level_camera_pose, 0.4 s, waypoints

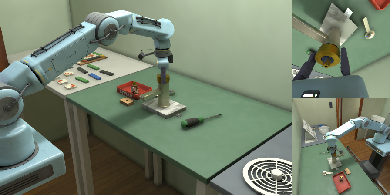R 51 534 1390, 0 100 -1, -1 1 100, 64. Base. Camera 680, -2 42 91, 100 4 0
R513633598500600499499501600064 B500500500

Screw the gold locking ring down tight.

R507633594500600500420500561064
